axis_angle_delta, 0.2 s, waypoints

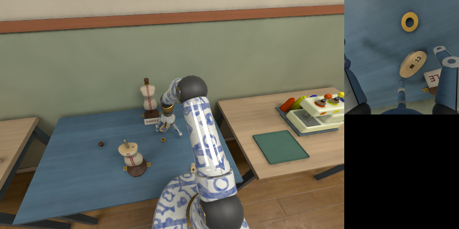R 569 80 25, 0 0 -100, 78 63 0, 142, tips 0 -111 127, 60 34 146, -60 34 146. Base. Camera 18 139 803, 65 -10 -76, -15 -99 0

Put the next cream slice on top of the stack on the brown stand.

position: 0.0 0.0 -0.7; rotation: 0.21 -0.87 -0.46 0.1; thumb: 0.0 0.0 0.0; index: 0.0 0.0 0.0; middle: 0.0 0.0 0.0
base: 0.0 0.0 0.0
